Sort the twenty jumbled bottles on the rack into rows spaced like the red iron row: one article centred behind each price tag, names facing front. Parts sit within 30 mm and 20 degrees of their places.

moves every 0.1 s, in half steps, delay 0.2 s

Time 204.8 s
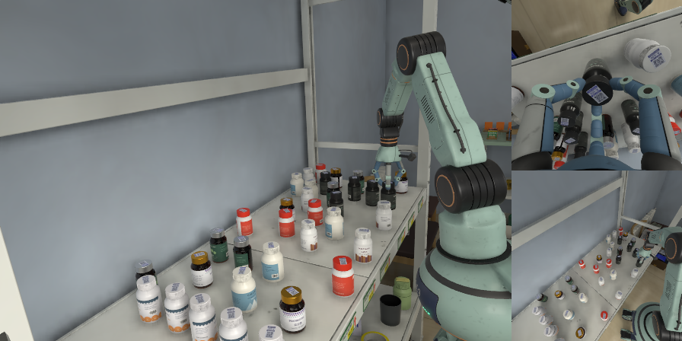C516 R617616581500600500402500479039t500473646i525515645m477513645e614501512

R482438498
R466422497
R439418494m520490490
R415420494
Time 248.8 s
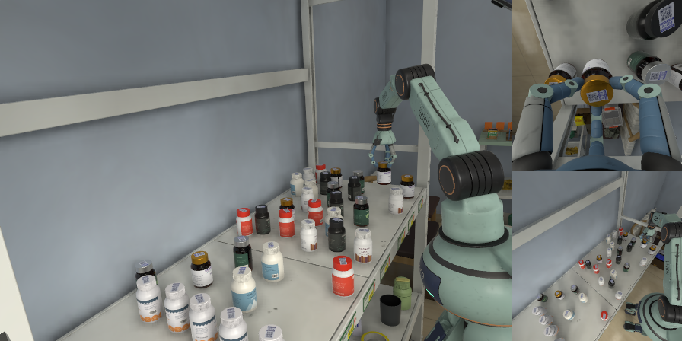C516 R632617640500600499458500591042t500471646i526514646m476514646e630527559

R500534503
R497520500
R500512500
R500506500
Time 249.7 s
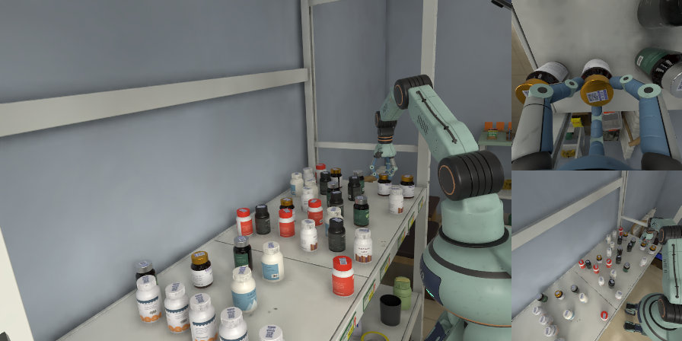C516 R633627642500600500458500591042t500471646i526514646m476514646e630531562

Rt500498500i502501500m498501500
R500502500t500496500i504502500m497502500
R500494500t500491500i507504500m491505500
R500478500t500491500i507505500m490506500
R494458502t500495500m493504500
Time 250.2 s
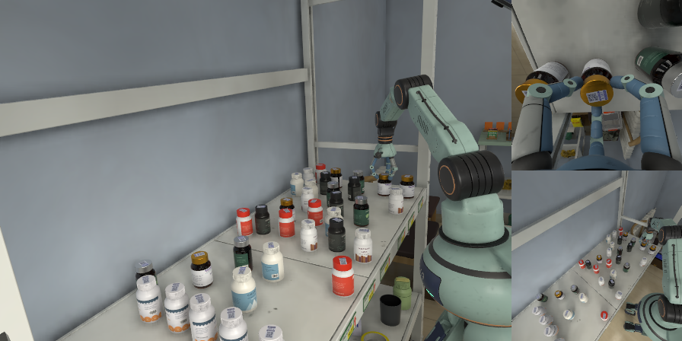C516 R633628642500600500458500591049t500467646i529516646m474515646e630531562

R481446508i502502500
R451452520i500500501
R422464531t500500501
R414482537
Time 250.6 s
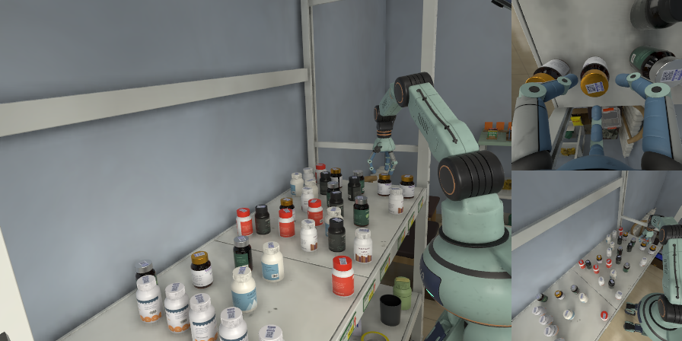C516 R630618643500600500458500591064t500460646i535520646m465520646e628530561

R421494534
R437500525
R454502518
R472500513
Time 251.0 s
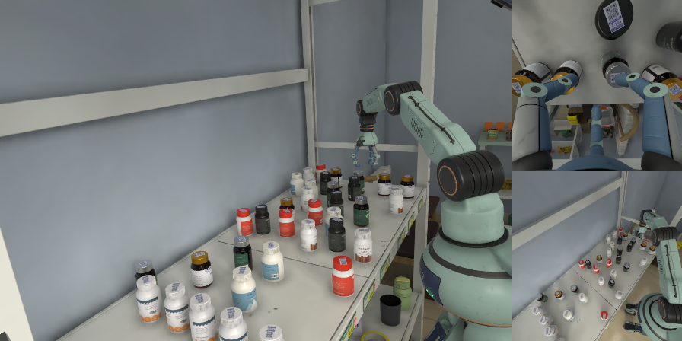C516 R611614651500600500458500591064t500460647i534520647m465520646e621539565

R485500506
hold
hold
R501500502
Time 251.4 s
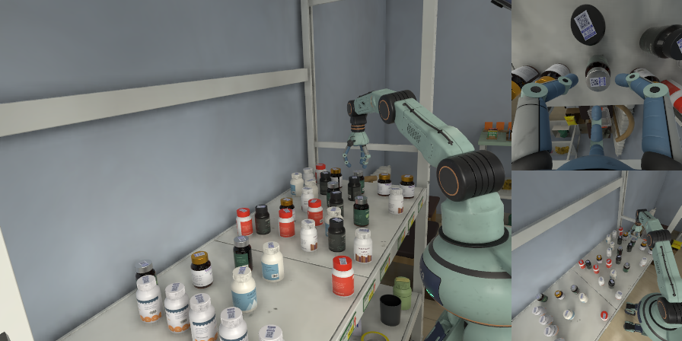C516 R606615652500600500458500591064t500460647i534520647m465520646e619543567

hold
hold
R502514503
R505530507t500507500i494497500m505497501
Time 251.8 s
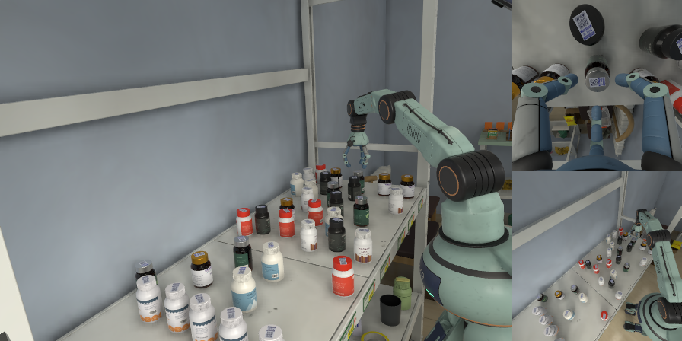C516 R607615652500600500458500591064t500460647i534520647m465520646e619543567

R503538505t500513500i489494500m510494501
R501536502
R500528500t500506500i495497500m505497500
R500520500t500504498i495497498m504498498
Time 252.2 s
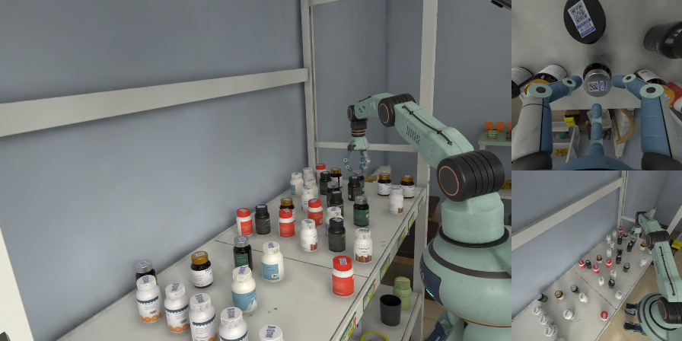C516 R607622653500600500458500591046t500470647i527516647m473516647e619547568

R500510500t500510496i488492495m512493495
Ri487492495m512493495
Rt500512496i486491494m514492495
R500498500t500514495i482489492m516491493
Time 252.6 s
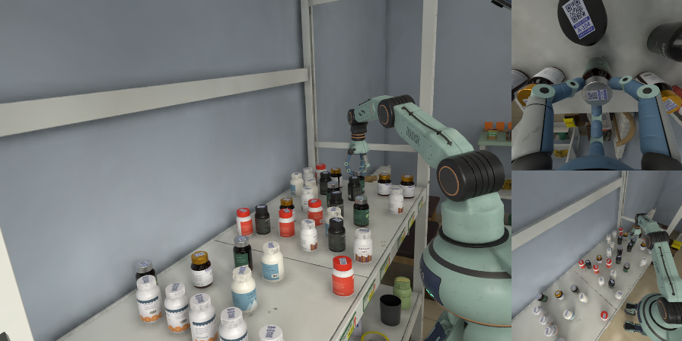C516 R607624653500600500458500591041t500472646i525514646m476514646e619547568

R500484500t500516494i481488491m518490492
R500466500t500515494i481489491m517490492
R500458500i482489492m516491493
R500460500t500514495i483490492m515491493
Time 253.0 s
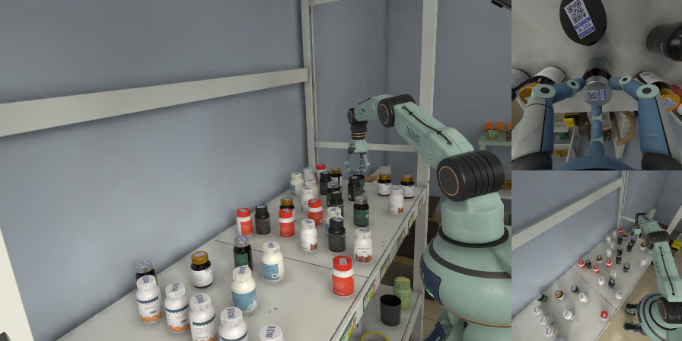C516 R607620653500600500458500591040t500473646i525514646m476514646e619546568

R500476500
hold
Rt500513495i484490493m515491494
hold
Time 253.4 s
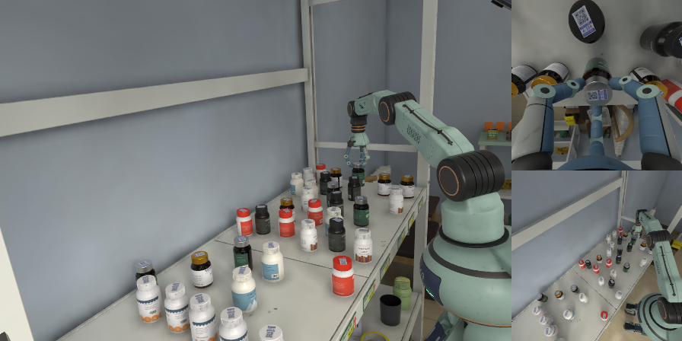C516 R607615653500600500458500591040t500473646i524515646m476514646e620545567

R500496500500498500500
R498480501500494500500
R496460498500488500500
R485436493500478500500
R471418487500466500500
R447412474500454500500
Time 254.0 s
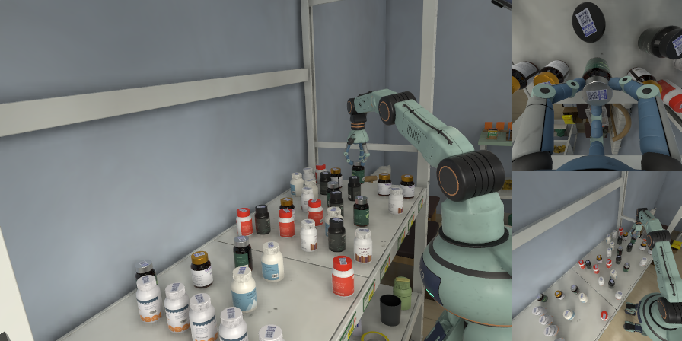C516 R606607653500600500449500586040t500473646i524515646m476514646e619543566

R426414465499444498500
R405426457499436498500
R395446452498430501500
R390464449498426501500
